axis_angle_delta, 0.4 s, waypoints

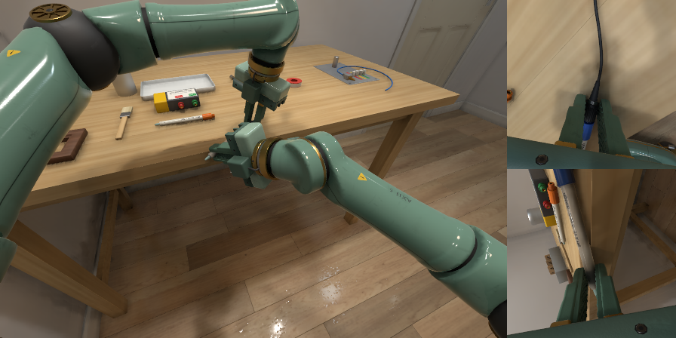R 563 260 8, 14 93 -34, -2 -35 -94, 11. L 695 249 18, 6 25 -97, -12 -96 -25, 15. Camera 297 38 273, 65 34 -68, 46 -89 0

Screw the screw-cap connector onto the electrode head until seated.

right position: 0.0 0.0 -0.1; rotation: -0.33 0.43 -0.84 0.4; gripper: 0.0
left position: 0.2 0.8 0.0; rotation: -0.99 0.13 -0.03 37.9; gripper: 2.5
